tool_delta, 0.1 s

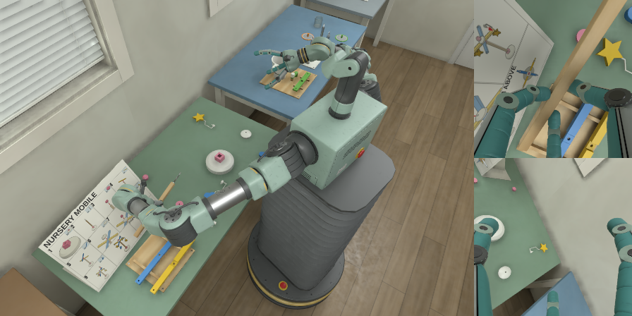R 120 848 1128, -89 45 2, -11 -25 96, 142, tips 0 -82 147, 71 41 147, -71 41 147. L -345 1170 633, 10 95 29, 88 -22 42, 34, tips 0 32 147, 11 -6 145, -28 -14 147. Base. Camera 1298, 0 79 62, 100 0 0

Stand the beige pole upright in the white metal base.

R500500500500500500500 L546549509484509499485t500499500i495503497m502498500 B500500500
